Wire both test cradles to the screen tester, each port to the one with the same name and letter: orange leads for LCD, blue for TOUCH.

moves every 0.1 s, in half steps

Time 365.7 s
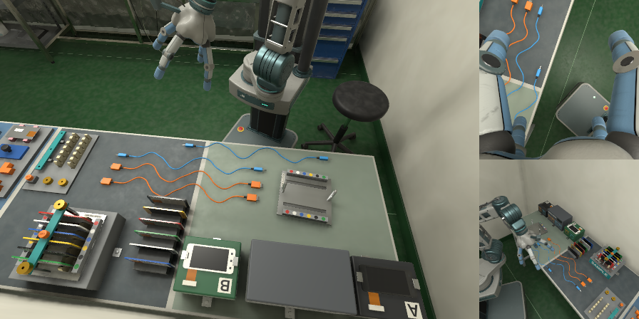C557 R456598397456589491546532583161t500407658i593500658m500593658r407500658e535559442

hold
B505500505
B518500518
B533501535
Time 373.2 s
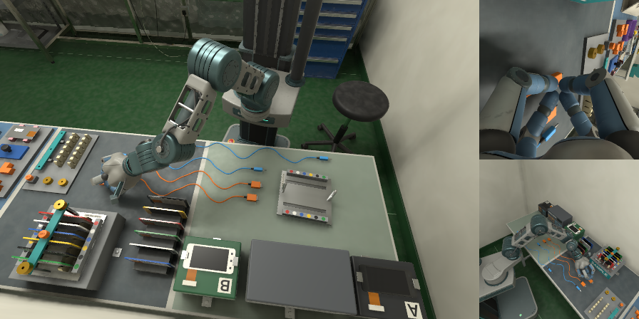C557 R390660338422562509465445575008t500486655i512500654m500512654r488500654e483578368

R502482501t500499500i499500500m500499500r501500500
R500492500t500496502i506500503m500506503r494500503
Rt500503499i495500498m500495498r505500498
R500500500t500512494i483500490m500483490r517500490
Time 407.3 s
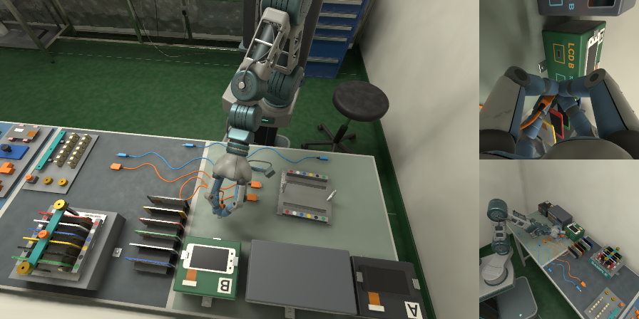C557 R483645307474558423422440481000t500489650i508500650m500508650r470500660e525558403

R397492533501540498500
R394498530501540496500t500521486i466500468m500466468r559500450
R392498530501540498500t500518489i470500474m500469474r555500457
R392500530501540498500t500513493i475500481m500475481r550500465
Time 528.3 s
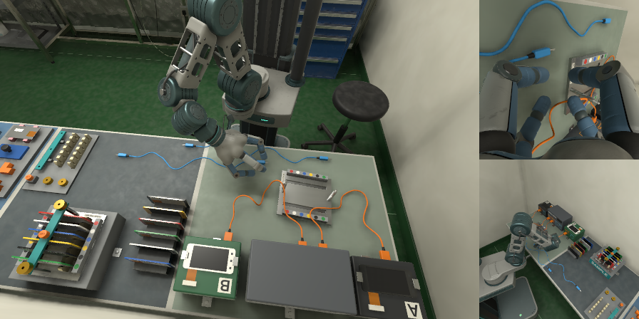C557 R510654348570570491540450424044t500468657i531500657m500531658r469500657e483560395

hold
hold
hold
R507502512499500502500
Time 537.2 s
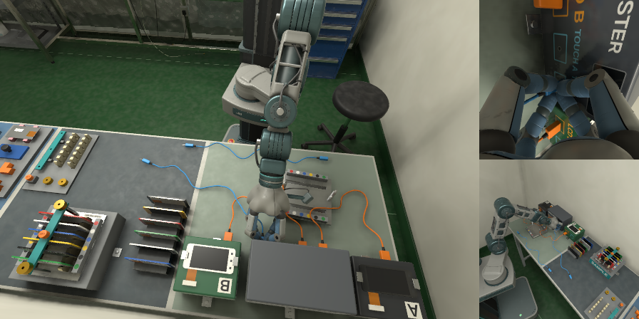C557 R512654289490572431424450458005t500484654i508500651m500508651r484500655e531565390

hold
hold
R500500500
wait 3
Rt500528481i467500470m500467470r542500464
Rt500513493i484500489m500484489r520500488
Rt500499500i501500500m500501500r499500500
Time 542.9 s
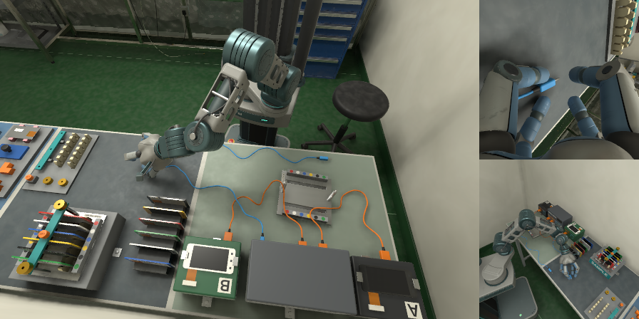C557 R416660358434569529484449585045t500468658i532500658m500532657r468500657e502577374

hold
hold
R500504500t500506500i493500500m500494500r505500500
R500508500t500512500i487500500m500488500r511500500
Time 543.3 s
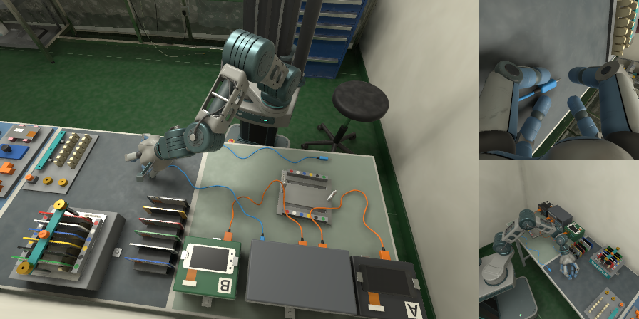C557 R416661358434569529484449585039t500472657i529500658m500530657r471500657e502577374

R500510500t500512500i487500500m500488500r511500500
R498510499t500510500m500488500r511500501
R500508500i494500500m500495500r504500501
Rt500501499i498500499m500499499r499500500
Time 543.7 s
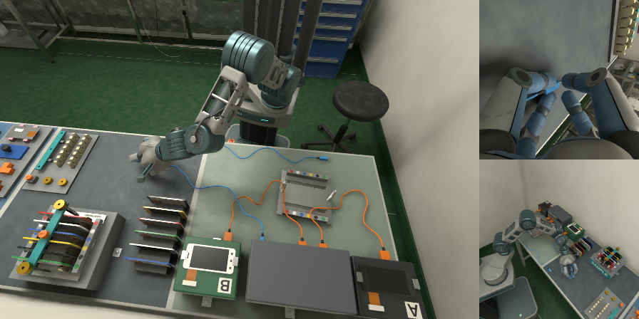C557 R416662358434569529485449585018t500481658i518500658m500518658r481500658e501578373

R498504499t500514492i479500488m500481488r520500488
R498498499t500525484i465500474m500466475r535500475
R503480497t500527483i465500473m500465474r538500472
R508462494500496500500t500520488i478500484m500478485r530500480
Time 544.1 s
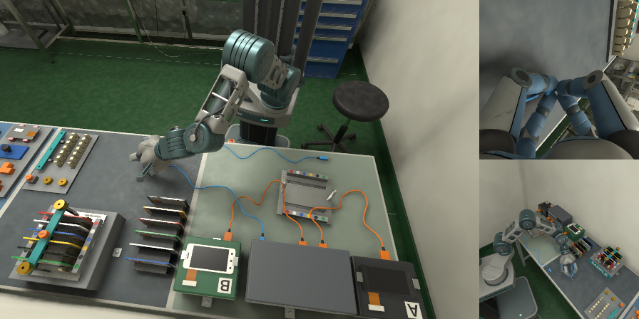C557 R416659358434569529484449585006t500484656i508500652m500509652r482500656e502577374

R516452488500486500500t500514492i486500491m500486491r523500486
R523450484500476500500t500511494i490500494m500490494r519500489
R531454480500470500500m500489494
R533462478500466500500t500512494i489500493
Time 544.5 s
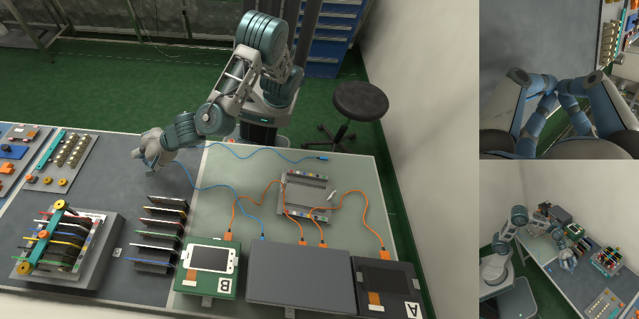C557 R422650354430569516469449580008t500483656i508500653m500510653r482500656e509570381

R534470474500462500500m500488493r520500489
R539476474500462500500t500516491i484500489m500483489r525500485
R542482470501464498500t500519490i480500486m500479486r529500482
R542486470501464498500t500521487i476500482m500476482r533500477
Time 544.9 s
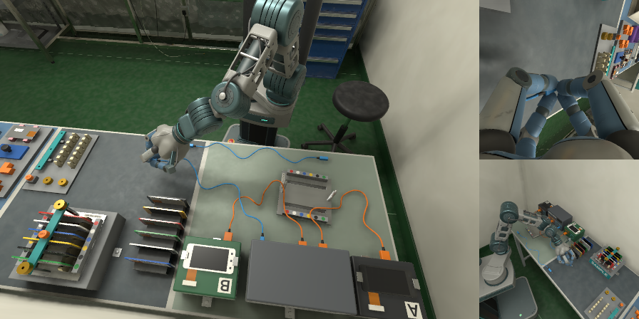C557 R430645347428569497448449568007t500484656i508500653m500510653r482500656e518564391

R540490470500462500500t500524485i473500478m500472479r536500473
R542492470500462500500t500526483i470500475m500470475r539500469
R542494468501464498500t500527482i469500473m500468473r541500467
R542496468501464498500
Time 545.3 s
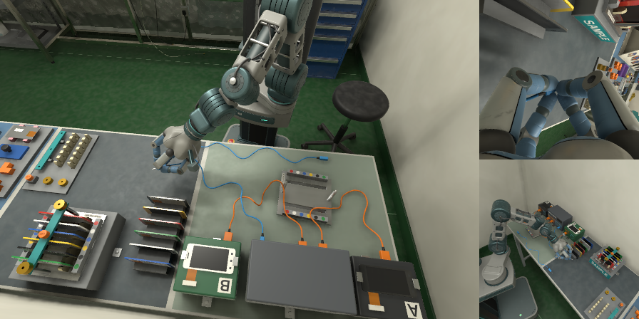C557 R439643340432570478431449551006t500484656i507500652m500509652r483500656e524561399

R542498468498462499500i469500473
R542498468498462499500t500524484i472500476m500471477r538500471
R540498468501464498500t500527481i469500472m500468472r541500466
R540500468501464498500t500527482
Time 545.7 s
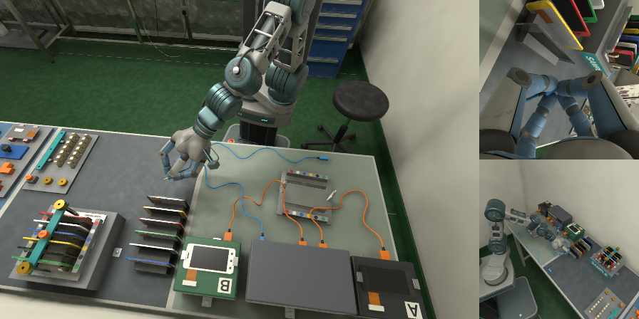C557 R449643333441570460419449531006t500484655i507500652m500509652r483500656e527559404

R540502470500464500500t500527481i468500471m500467471r542500465
R540500470500462500500t500525484i470500475m500469475r540500469
R540502468501462498500t500528481i467500470m500466470r543500464
R540502468501462498500r543500463
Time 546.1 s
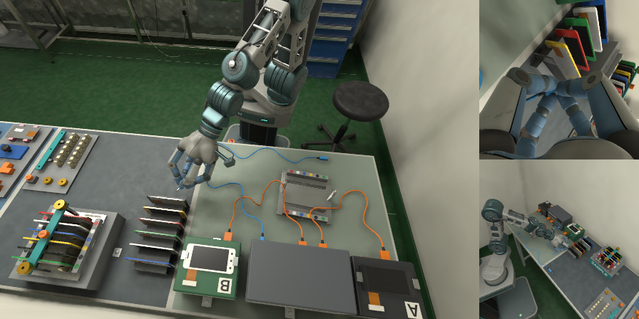C557 R458643326454570446414449507006t500484655i507500652m500509652r483500656e528558407

R540502468500462500500
R540504468500464500500
R538504467499464498500
R538506467499462498500
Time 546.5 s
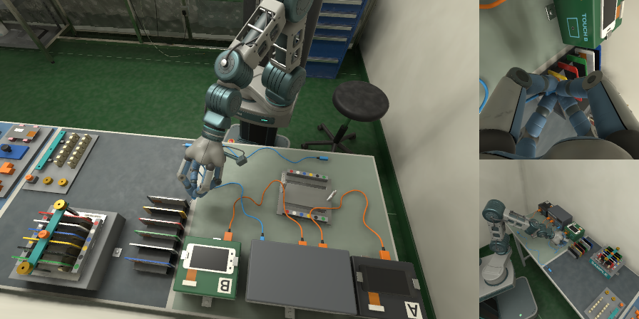C557 R467644318471570435415450484006t500485655i507500652m500509652r483500656e525558406

R535510464501462498500
R532514461500464500500
R522514458500468500500e465514469
R511514460500476500500t500523485i472500477m500471477r538501471e468516468
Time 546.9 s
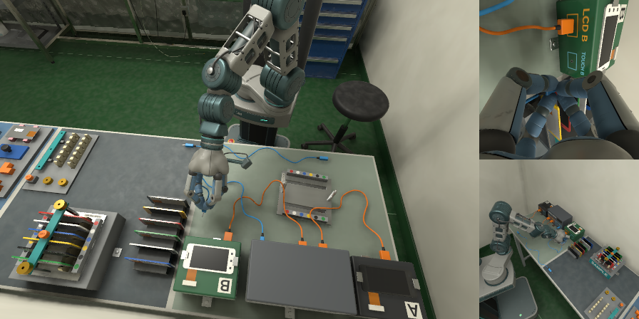C557 R473647310487571430422450463006t500484655i507500652m500509652r483500656e519560401

R505514466500486500500t500522487i474500479m500473479r536501473
R499510473t500519489i478500483m500477483r532501477
R498504485498498499500t500514493i484500489m500483489r526501484
Rt500511494i488500492m500488492r522501487
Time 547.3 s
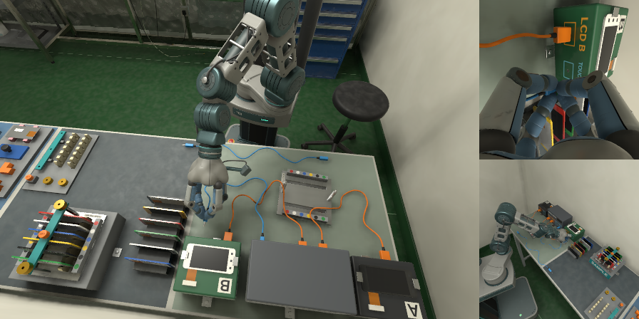C557 R474649305491570430423450460007t500484656i508500652m500510653r482500656e515562397

R500500500r522501487
Rt500512494i488500492m500487492r522501487
R500502500t500514493i485500490m500484490r524501485
R498510493t500516492i483500489m500482489r526501484
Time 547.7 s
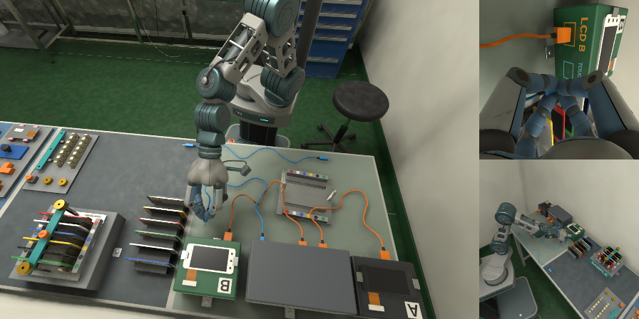C557 R474649305491570429423450460008t500483656i508500652m500510653r482500656e515562397

R498518485501500502500r527501483
R498522479r527501483
R498520477501498504500r527501483
R497514481i483500488m500482488r527501483
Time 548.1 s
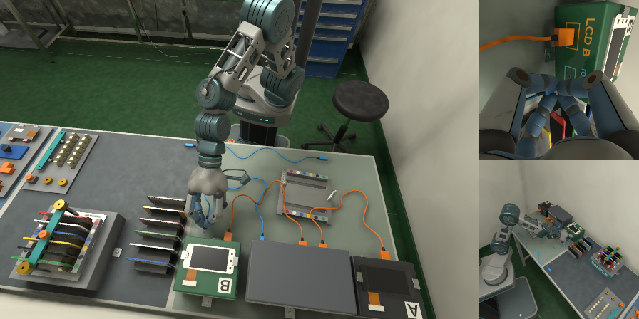C557 R473653300490571430425448459008t500483656i508500653m500510653r482500656e512564393

R498508485
R498502487
R498500485
R498500485
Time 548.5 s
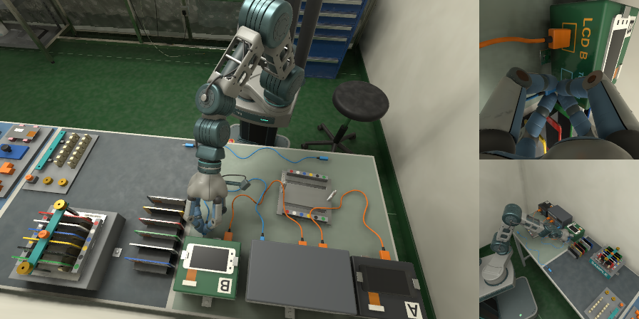C557 R473654297490570430425448459008t500483656i508500653m500510653r482500656e511565390

R498500485
R499500489
hold
Rt500520489i478500484m500477484r532501478
Rt500523486i473500479m500472479r537501472
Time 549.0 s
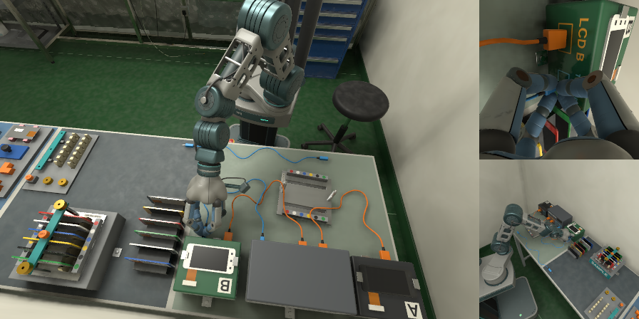C557 R473654296490571430425448459008t500483656i508500652m500510653r483500656e511565389

Rt500528481i467500470m500466470r543501463
R498500491t500531478i464500465m500462465r546501457
R498502485t500534474i461500459m500459459r549501451
R497502481r549501451
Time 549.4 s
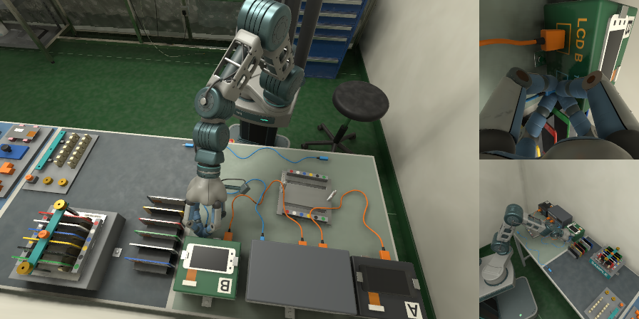C557 R473654294490571430425448459006t500484655i506500652m500509652r483500655e510566388

R496502476t500533475
R496502476i462500460r549501451
R496500478t500534474m500460459r548500454
R496502478
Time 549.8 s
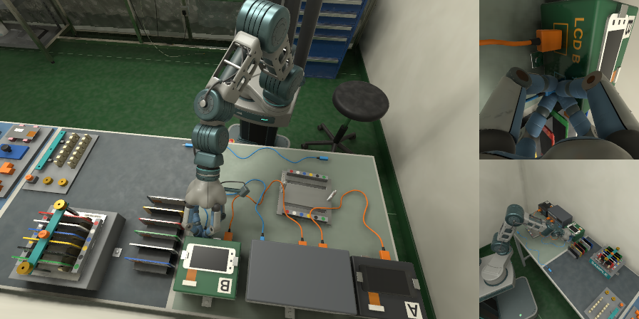C557 R472654293490572431425449458006t500485655i506500652m500509652r483500655e510567387

hold
hold
R496502476
R497502474
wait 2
R498502485
R499500498
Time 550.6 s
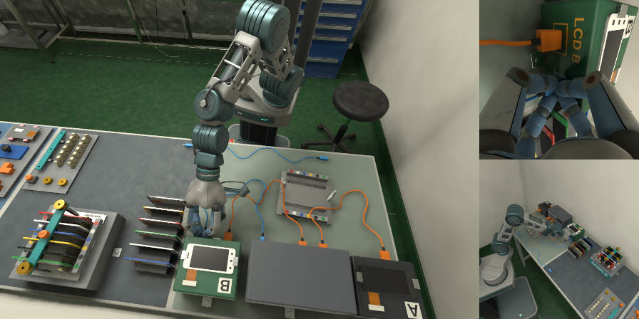C557 R472654293490571431425449459006t500485655i506500652m500509652r483500655e510566387

R499500502
R499500504
R500500500
R499500496t500530478i466500467m500464467r544500461
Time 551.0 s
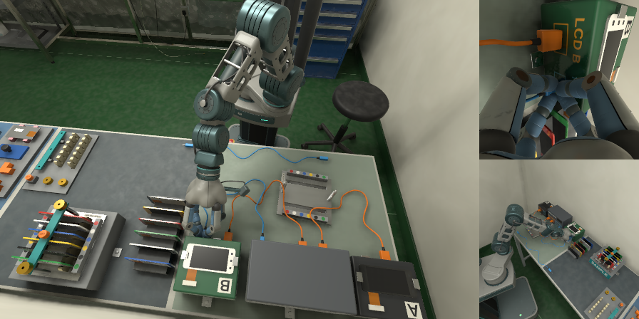C557 R472654293490571430425448459006t500485655i506500652m500509652r483500655e510566387

Rt500526483i471500475m500469475r539500470
Rt500521487i477500482m500475481r533500477
hold
Rt500525484i472500477m500470476r538500471
R500500500t500529480i468500471m500466470r542500465
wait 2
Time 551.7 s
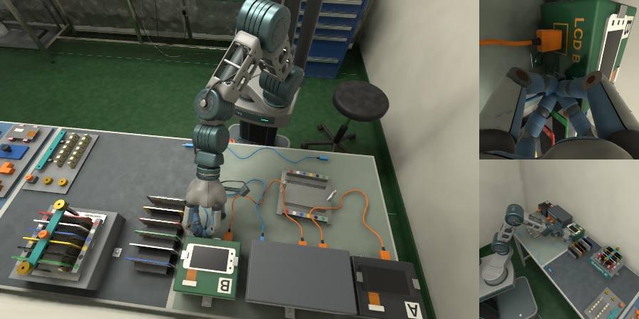C557 R472654293490570430425448459006t500484655i506500652m500510653r483500656e510566388

hold
Rt500525484i472500476m500470476r537500472
Rt500511494i487500491m500486491r517500490
R499500498t500499500i501500500m500501500r499500500
Rt500497500i504500500m500504500r497500500
Rt500496500i505500500m500506500r496500500
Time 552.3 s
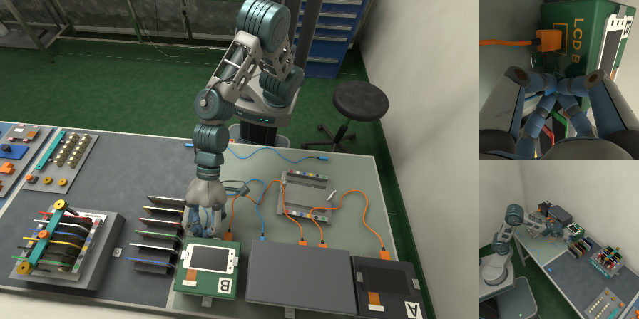C557 R472654293490570430425448459011t500482656i510500653m500511652r479500656e510566387

Rt500488501i517500502m500517503r488500500
Rt500485502i519500504m500521505r486500501
R499500498i521500505m500524506r490500501
Rt500496501i521500506m500525507r497500501
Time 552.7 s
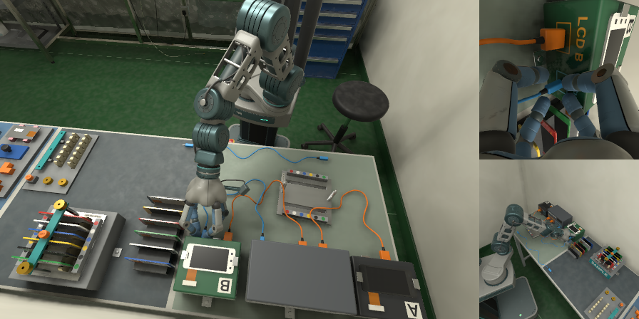C557 R472655295490571430425448459035t500467657i520500653m500520652r467500657e510566388

Ri521500506m500525507
Ri522500507m500525507
R499498489i523500507m500526507
R500496494i524500507m500526508
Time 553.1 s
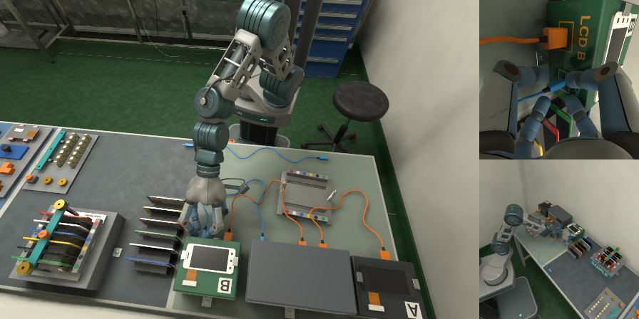C557 R472655296489571430425449459039t500468658i525500654m500526654r468500658e510566388

R503492503498502501500i524500507m500526508
R504484514498506501500i523500506m500525507
R506472524500514500500
R506464531500524500500
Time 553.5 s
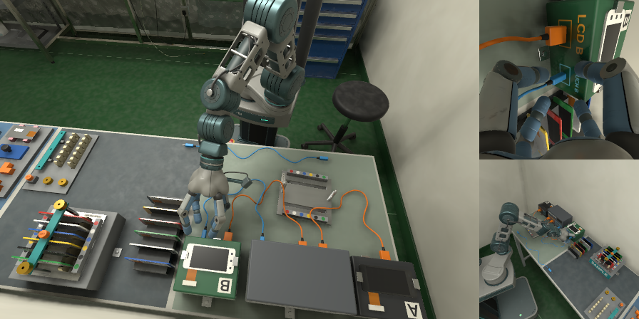C557 R473650300484570431422448465062t500468658i545500660m500549661r468500658e514563392

R504464543500534500500i506500501m500498500
R500466552500538500500i490500498m500485497
R496474559500540500500i485500497m500482496
R493484562501540498500i485500497m500486496
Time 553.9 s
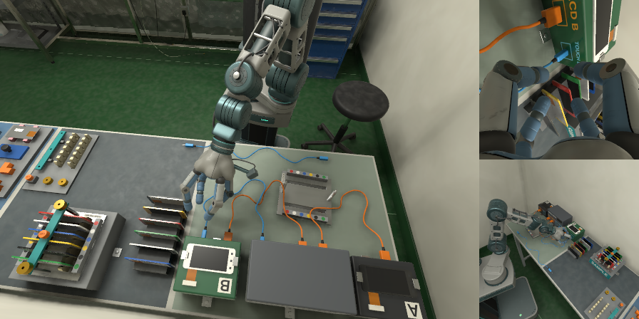C557 R472644312466570437415448488050t500468658i538500659m500537659r468500658e526560402

R492490564501540498500
R490494564502540501500
R490498564502540501500m500498500
R490498564500540500500
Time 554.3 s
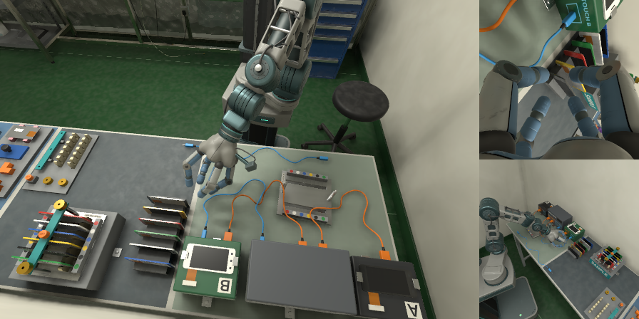C557 R470643325450571449415449512045t500468658i532500658m500532657r468500658e534558409

R490500564500540500500
R490500564500540500500
R490502564501540498500
R488502563501540498500
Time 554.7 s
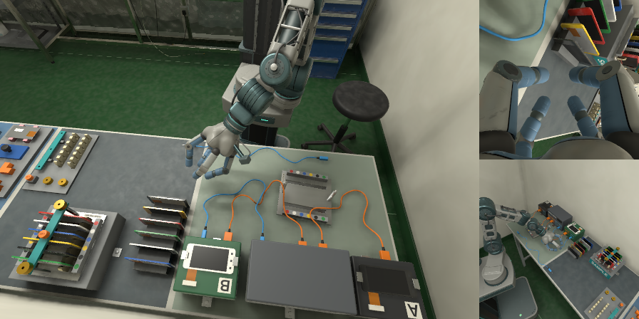C557 R467643340439571465422450537044t500468658i532500658m500531658r468500658e538558413

R489504561502540501500
R491506562502540501500
R489508561500540500500
R489512561500540500500
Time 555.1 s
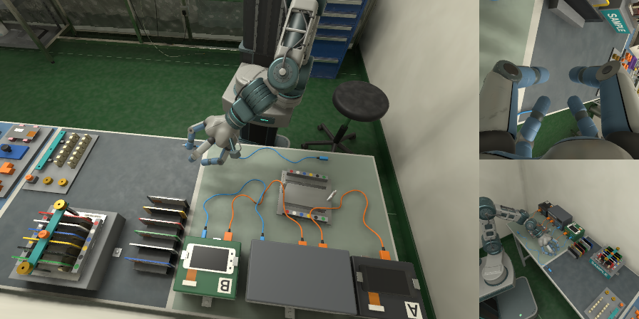C557 R464644354431571484435450558044t500468658i532500658m500531658r468500658e539558412

R487520559500540500500
R489528553500538500500
R489532545500534500500
R488534534502528501500
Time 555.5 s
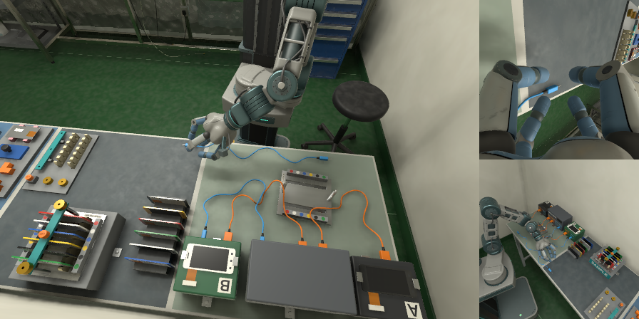C557 R462650365430571503453451573044t500468658i532500658m500531658r468500658e537560407

R489532524502518501500
R492526514500510500500
R496516507
hold
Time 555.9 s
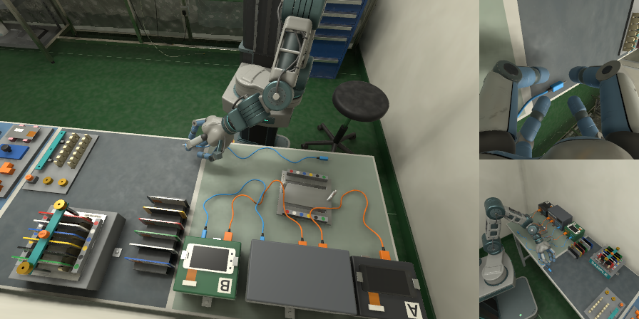C557 R460655367430571508458450576044t500468658i532500658m500531658r468500658e535561402

R500502500
hold
R499500502
R489502509
R478504519
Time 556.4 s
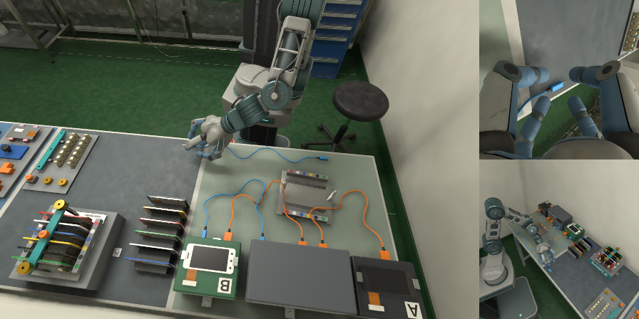C557 R459655369430571507458450576044t500468658i532500658m500531658r468500658e535561402

R467510528
R462514533
R468516531
R480518519500502500500
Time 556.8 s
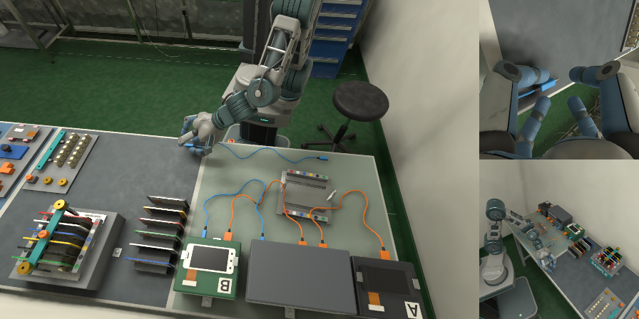C557 R452658375430571508458450576044t500468658i532500658m500531658r468500658e531561403

R491516510
R495512503
hold
hold
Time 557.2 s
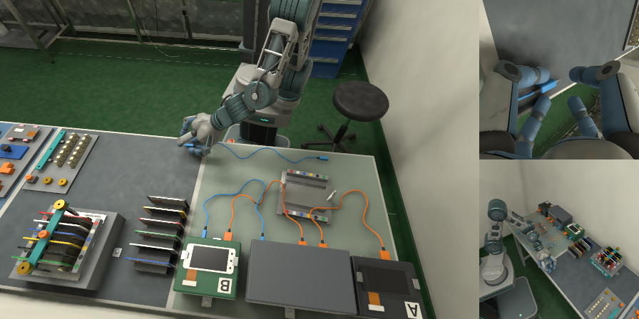C557 R451660376430571508459450576044t500469657i532500658m500531658r469500657e529562401

R500506500t500509500i490500500m500490500r509500500
R501508498t500512500i487500500m500488500r512500500
R499510498t500512500i487500500m500487500r511500500
R498508499t500506498i490500496m500490496r509500497
